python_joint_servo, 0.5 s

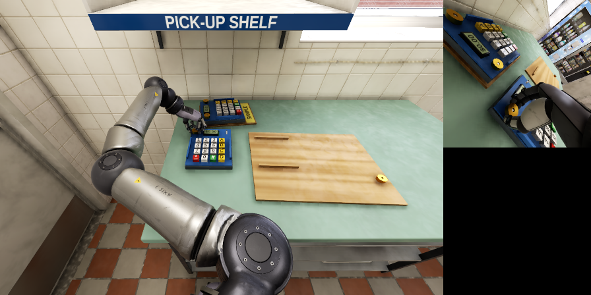R joints 95 0 -95 73 50 -89 80, 378 -513 40, 0 -1 -100, -90 -43 0, 20, tips 12 23 105, 20 56 106, 5 55 105, -9 36 47. Torso joints 582. Base. Head -67 45. Camera 83 -77 458, 28 -65 -70, -92 -39 0
arm.servo_j([1.666, 0.001, -1.654, 1.269, 0.866, -1.559, 1.389])
arm.gripper.move(0.020)
arm.move_thumb(0.012, 0.023, 0.105)
arm.move_index(0.020, 0.056, 0.106)
arm.move_middle(0.005, 0.055, 0.105)
arm.move_ring(-0.009, 0.036, 0.047)
torso.move(0.582)
base.move(0.000, 0.000, 0.000)
head.move(-1.168, 0.778)

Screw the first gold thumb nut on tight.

arm.servo_j([1.706, -0.191, -1.607, 1.625, 1.016, -1.123, 0.852])
arm.gripper.move(0.033)
arm.move_thumb(0.013, 0.017, 0.105)
arm.move_index(0.020, 0.062, 0.106)
arm.move_middle(0.005, 0.062, 0.105)
arm.move_ring(-0.009, 0.035, 0.052)
torso.move(0.585)
